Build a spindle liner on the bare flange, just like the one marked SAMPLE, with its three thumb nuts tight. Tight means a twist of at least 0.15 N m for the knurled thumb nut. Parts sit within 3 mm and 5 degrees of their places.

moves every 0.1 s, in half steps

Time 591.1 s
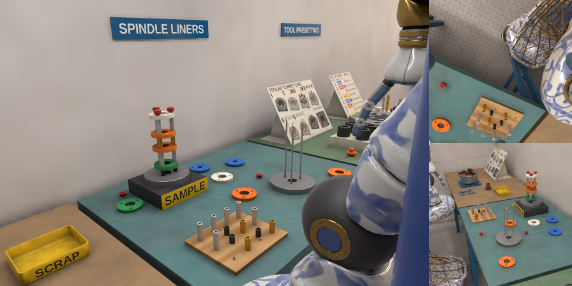C517 R586542392500600500427500432142t500418647i571541647m429541647e572478312

hold
Re483492503
Re457480509
Re441474514
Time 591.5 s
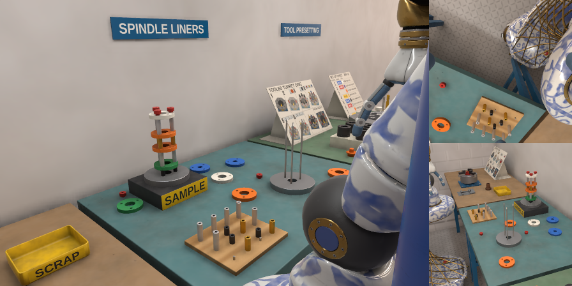C517 R586542392500600500427500432142t500418647i571541647m429541647e568477313

Re438476517
Re442478520
R497498499t500502500i498499500m502499500e450482518
R486496496t500508500i493496500m507496500e471492503
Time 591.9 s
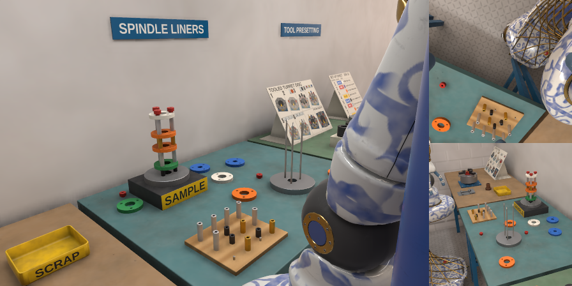C517 R585542392500600500427500432142t500419647i570540647m430540647e556472316

R473496490t500512500i490494500m510494500e491502484
R449502481t500511500i491495500m509495500
R427510473t500508500i491495500m509495500
R409516467t500506500i491495500m509495500
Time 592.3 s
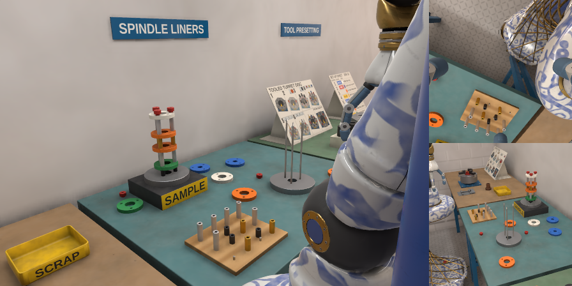C517 R573543388501600501427501432118t500433647i558533647m442533647e555474310

R401520465498502501500t500505500i491495500m509495500
R398524464t500505500i491495500m509495500
R397526463499502503500t500507500i491495500m509495500
R397528463t500507500i491494500m509495500
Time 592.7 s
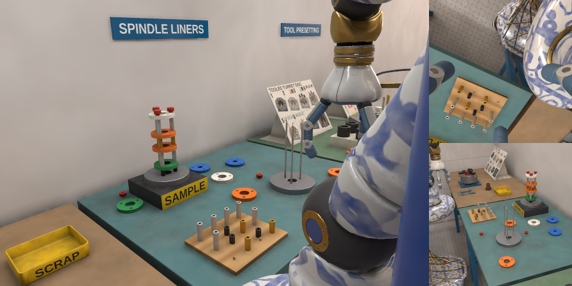C517 R552548380501600501426502433097t500440647i547527647m453527647e556478300

R397528463t500508500i490494500m510494500
R398528464t500508500i490494500m510494500e498508485
R398526464t500508500i490494500m510494500e495504491
R395526464499502503500t500508500i489494500m510494500
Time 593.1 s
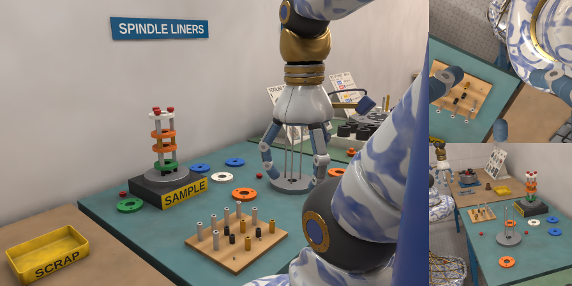C517 R531554373502600501426502433073t500450647i536520647m464521647e556480296

R396526466t500509500i489494500m511494500
R397528463t500512500i489494500m511494500
R397526463t500512500i489493500m511493500
R397526463t500513499i495497499m505497499
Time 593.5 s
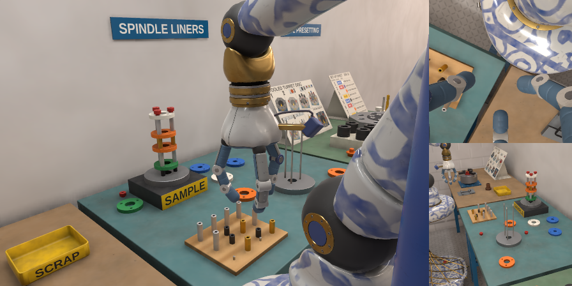C517 R510559365502600501425502434045t500463647i523513647m476514647e555478300

R396526466499502505500t500513499i494497499m506497499e474480538
R396528466t500513500m504498500e465478543
R395526464t500501500i495497499m505497499
R397526463t500501500i499499500m501499500
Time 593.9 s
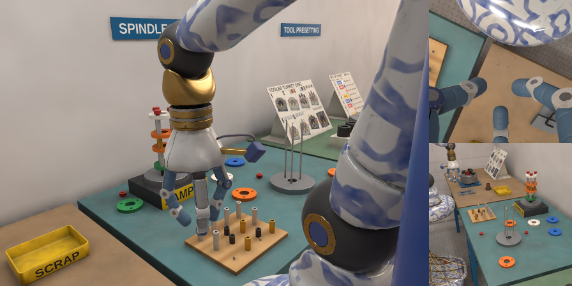C517 R488565358502600501425502434031t500473647i519511646m481511646e548473309

R395526464499502503500t500503500
R396528466t500508498i496498498m505497498
R395528464t500501500i500500501m500500501
R395526464t500501500i499500500m501499500
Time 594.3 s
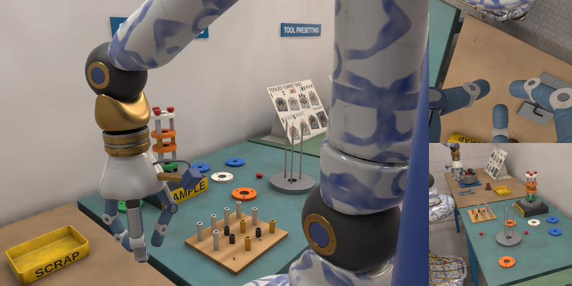C517 R467571350502600501424502435026t500477646i517510646m483510646e536469326

R394526462i502501501m498501501
R395528464498502504500
R394528462
R393528463m499501500
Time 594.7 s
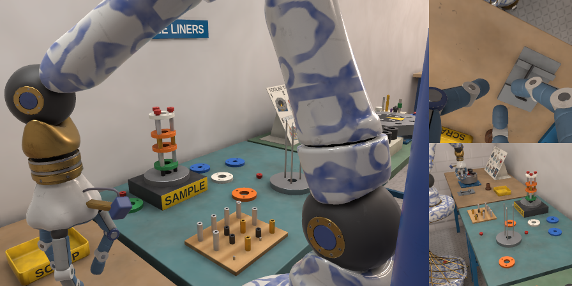C517 R446577342502600500424501435027t500478646i519511646m482510647e518472350

R394528462
R395530464
R396530466502502503500
R396530466
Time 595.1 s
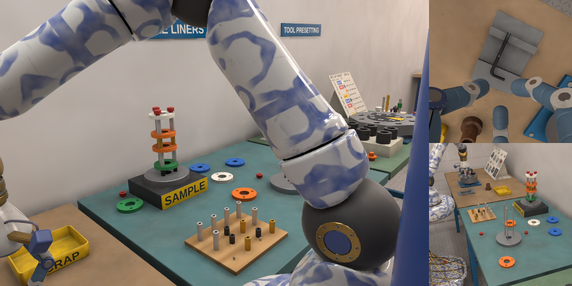C517 R424582335501600500423501436028t500478646i519511646m481511647e496483357

R398532464
R406534467
R418534471499502503500
R441530479
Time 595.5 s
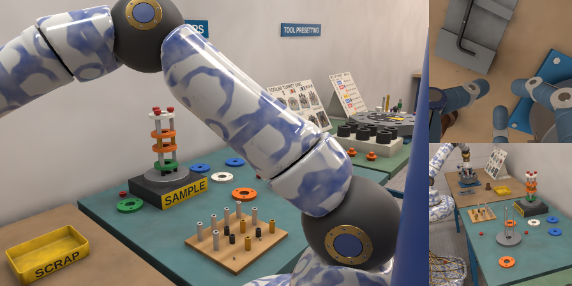C517 R406589328501600499423501437028t500478646i519511646m481511647e479496355

R460528486
R480518493
R492508498
hold
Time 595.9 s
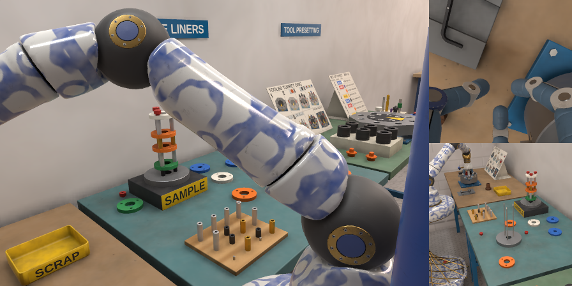C517 R402592327500600500422500437028t500478646i519511646m481511647e474501353

hold
B500499500
B500494500
B500487500
B499480500
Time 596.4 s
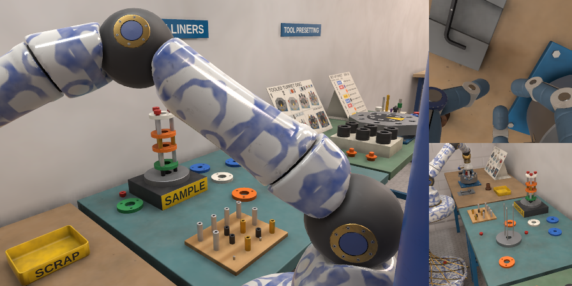C517 R404592328500600500422500437028t500478646i519511646m481511647e476501355

B499474500
B499467500
B499460500
B499454500
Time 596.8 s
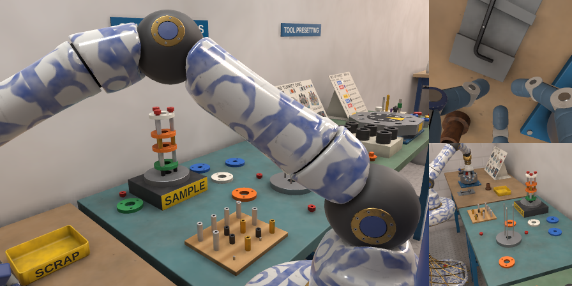C517 R414592337500600500422500437028t500478646i519511646m481511647e486501363

B499449500
B499445500
B498440500
B498436500
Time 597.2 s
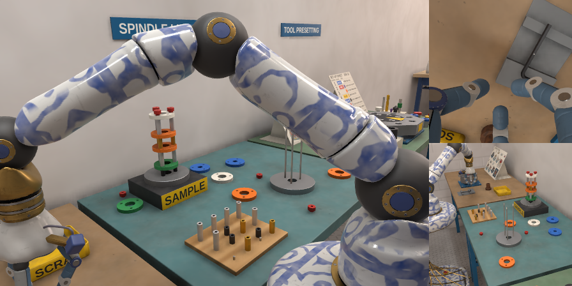C517 R431592352500600500422500437028t500478646i519511646m481511647e503501378

B498434500
B499433500
B498431500
B498430500
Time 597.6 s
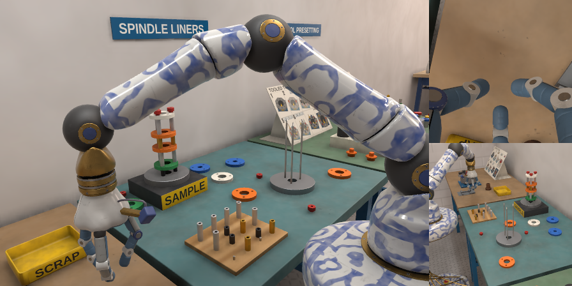C517 R453592371500600500423500437028t500478646i519511646m481511647e524501397

B498431500
B499432500
B498435500
B498438500
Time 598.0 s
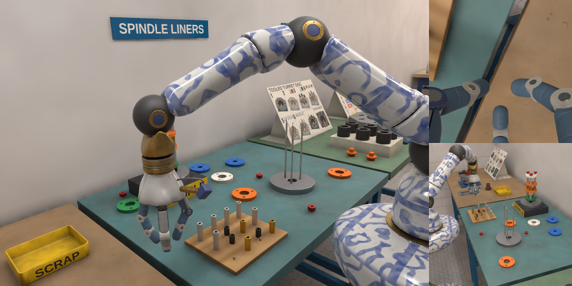C517 R474592390500600500422500437028t500478646i519511646m481511647e546501416

B498441500
B499445500
B499449500
B499455500
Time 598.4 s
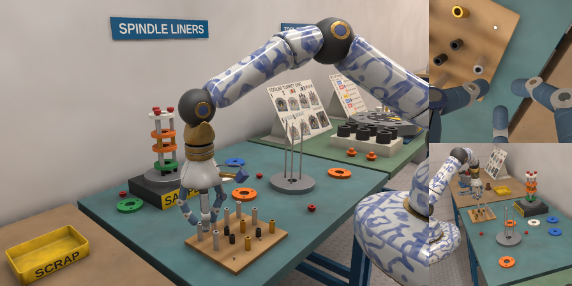C517 R492592405500600500422500437028t500478646i519511646m481511647e563501431

B499461500
B499467500
B499474500
B499481500
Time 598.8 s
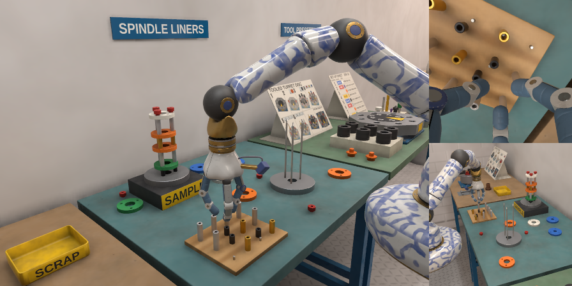C517 R503592414500600500422500437028t500478646i519511646m481511647e574501440

B500488500
hold
hold
hold
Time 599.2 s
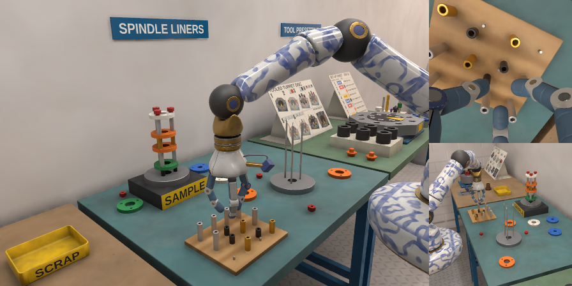C517 R505592416500600500422500437028t500478646i519511646m481511647e576501443

hold
hold
hold
R502520496m501500500
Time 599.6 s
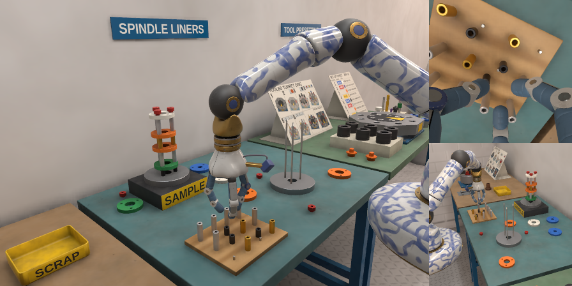C517 R505592416500600500422500437028t500478646i519511646m481511647e576501442

R505540493t500504499i495497498m505497498
R505550493t500501500i499500500m501499500
R505548493t500504499i495497498m505497498
R504536495t500499501i502501501m498501501
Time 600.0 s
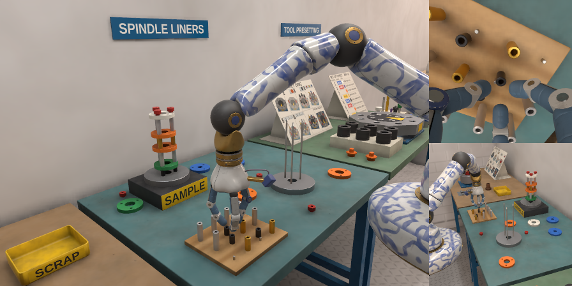C517 R505601415500600500423500437023t500480646i516510646m483510646e574504442

R502526499
R500520500
R500520500
R500520500
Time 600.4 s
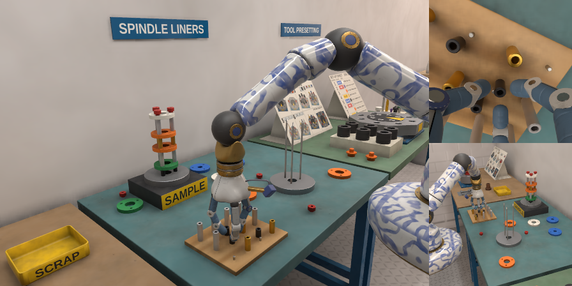C517 R506607414500600500422500437026t500479647i518510646m482510646e572506442

R500520500
R500512500
hold
hold
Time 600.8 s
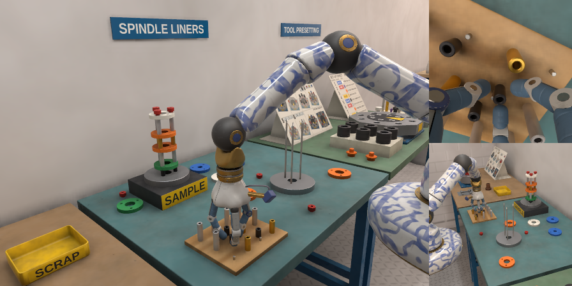C517 R505609414500600500422500437026t500479647i518510646m482510647e571507442

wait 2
R501500502t500505500i496498500m504498500
hold
R503500501t500506500i496498500m504497500
Rt500506500i496498500m504497500
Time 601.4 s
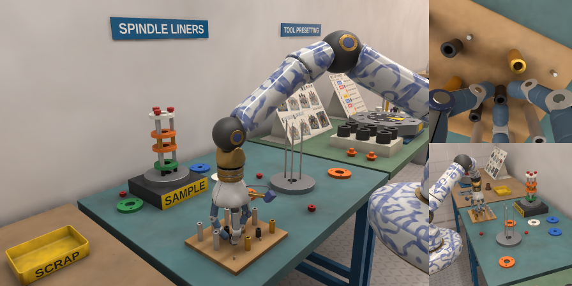C517 R506609415500600500423500437017t500485647i514508646m485508647e572507442

Rt500505500i496498500m504497500
Rt500506500i496498500m505498500
Rt500502500i496497500m501500500
Rt500503499i498499499m503498499
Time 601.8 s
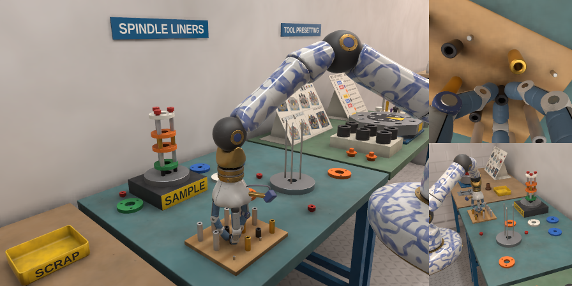C517 R506609415500600500422500437011t500488648i512507647m487508648e572507442

R500498500t500505497i494497497m507496496
R500490500t500504497i495498497m506496496
R500482500t500503498i496498498
R501474502m505497498
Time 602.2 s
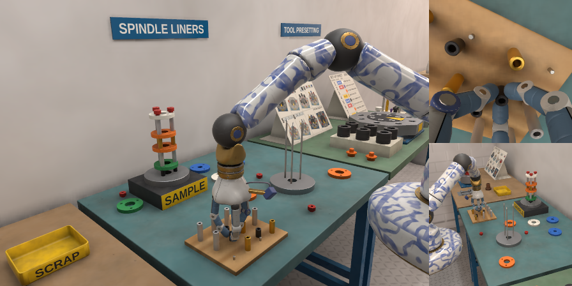C517 R506607415500600500422500437010t500489647i511507647m488507647e572506442

R503468505500504500500m505497498
R510458517500514500500
R517450529500524500500
R521450541500532500500
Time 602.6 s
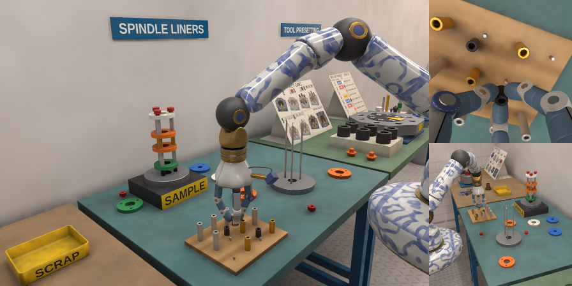C517 R508598419500600500415500447010t500489647i511507647m488507647e577500443

R523454544499536498500
R526458548499538498500i496498498m506496497
R527462549502540499500t500504498i495498497
R527466547502540499500
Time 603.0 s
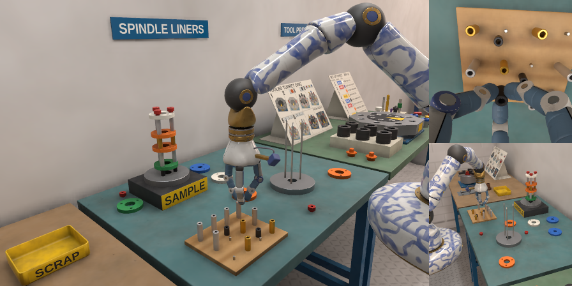C517 R514589429500600500404500473010t500489647i511507646m488507647e585493445

R527468547499538498500
R527470547499538498500
R526470548500538500500
R527470547502538499500
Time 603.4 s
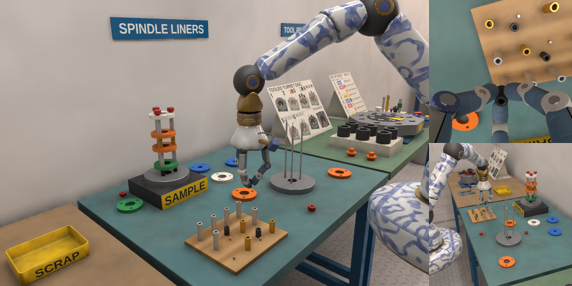C517 R519583439499600499400499500009t500489646i511507646m488507647e592487446

R527470547501540497500
R526472548499540498500
R526474548500538500500
R526472548500538500500
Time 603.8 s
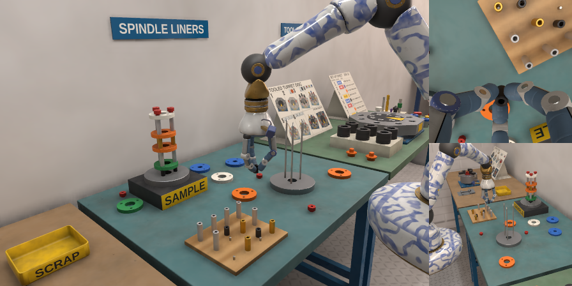C517 R525577449500600499404500528009t500489646i511507646m488507647e599483447

R526472545502538499500
R527472547501538497500
R527472547499538498500
R526472548500538500500
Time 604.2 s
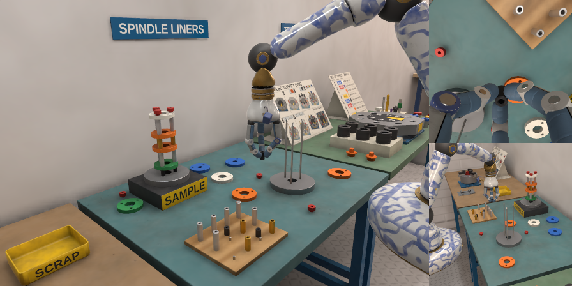C517 R530571459500600499416500554009t500489646i511507646m488507647e604480446

R527472547502540499500
R527472547502540499500
R526472548500538500500
R526472548500538500500
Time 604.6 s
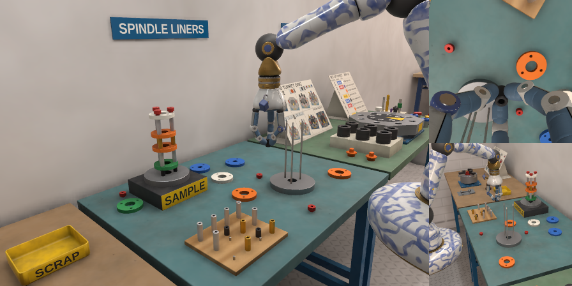C517 R536566468500600499434500575009t500489646i511507646m488507647e609477446

R526472548500538500500m507496496
R526474545500538500500
R527472547501538497500
R526472548501540497500
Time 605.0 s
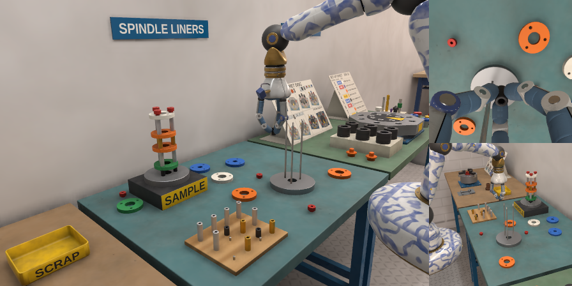C517 R541560478500600499458501591009t500489646i511507646m488507647e612476446

R526474548500540500500
R527474547500538500500
R527472547502538499500
R526474548502538499500
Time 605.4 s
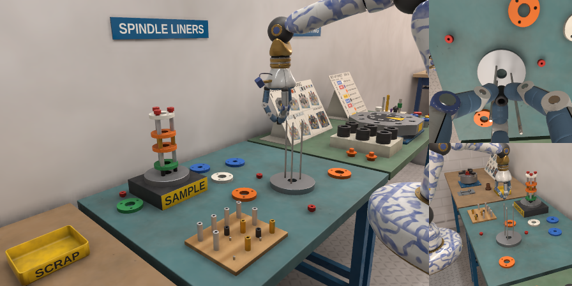C517 R547554488500600500485500599009t500489646i511507646m488507647e614476447

R526474548500538500500
R527476547500538500500
R527476547502538499500
R525480543502538499500
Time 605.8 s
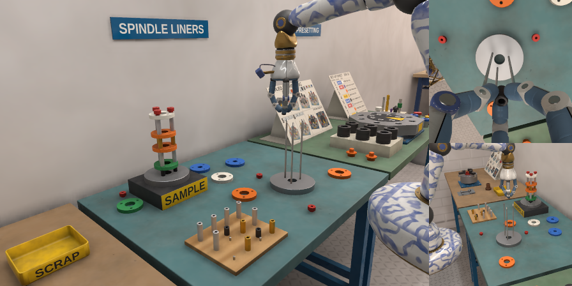C517 R552549498500600500513500599009t500489646i511507646m488507647e616476448

R524484541499534498500
R518490536500528500500
R515498526500522500500
R508510514502512499500
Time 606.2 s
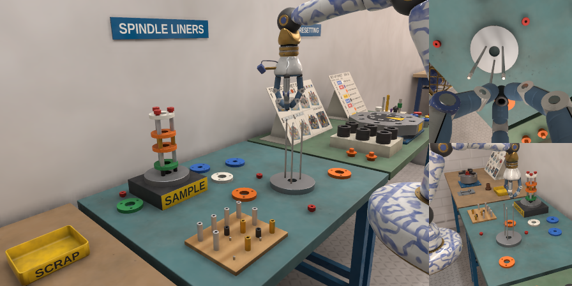C517 R556548505500600499532501595009t500489646i511507646m488507647e616476450

R503518505
R501514502500502500500
hold
hold
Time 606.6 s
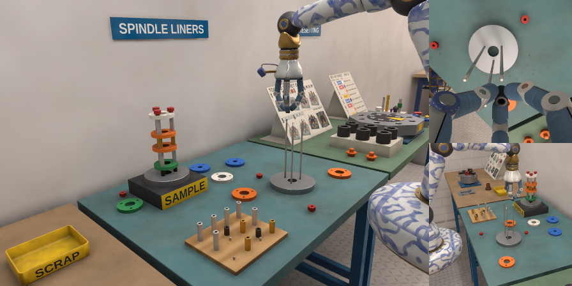C517 R556550505500600500533500594009t500489646i511507646m488507647e615476451

hold
R497506499
R496514498e502502508
R497520499
R500520500
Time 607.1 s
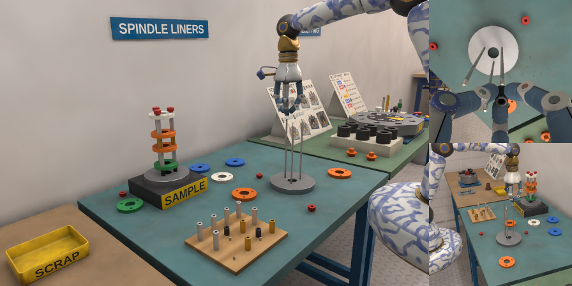C517 R556553505500600500533500594009t500489646i511507646m488507647e616477452

R500516500
R500514500
R500514500
R500516500
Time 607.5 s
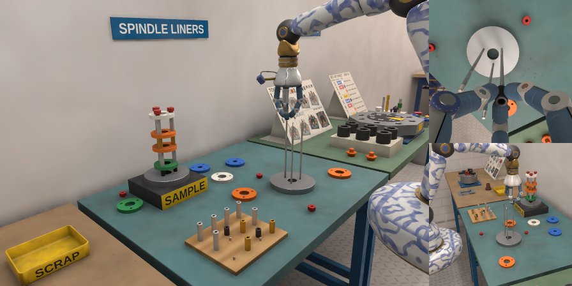C517 R555556505500600500533500594009t500489646i511507646m488507647e615477452

R498522501496500498500
R499528503492500493500
R498532504485500486500
R498532504476500479500
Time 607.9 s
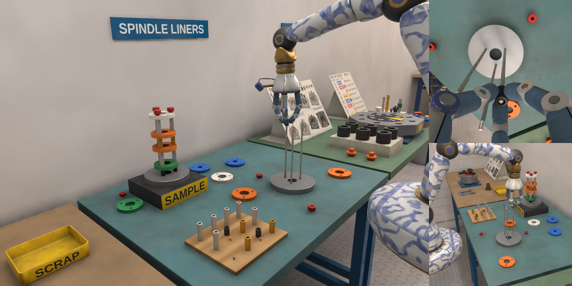C517 R555562505505600494533504594009t500489646i511507646m488507647e611480457

R496534505472500477500
R496536505471500475500
R497536502471500475500
R497538502471498475500i497498499
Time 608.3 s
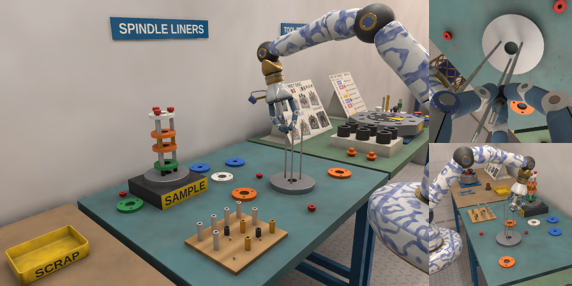C517 R555569505522594474535517592009t500489647i511506646m488506647e601493469

R498546501477498481500
R498556501486500487500
R500566500
R500574500
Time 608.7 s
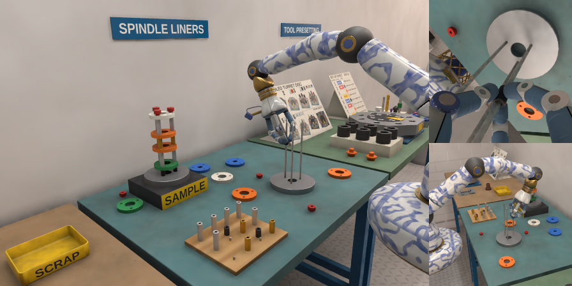C517 R555580505532588464537524590010t500489647i512506646m487507647e594504476

R502576499
R502576499i495500498m508496496
R500576500
R502572499
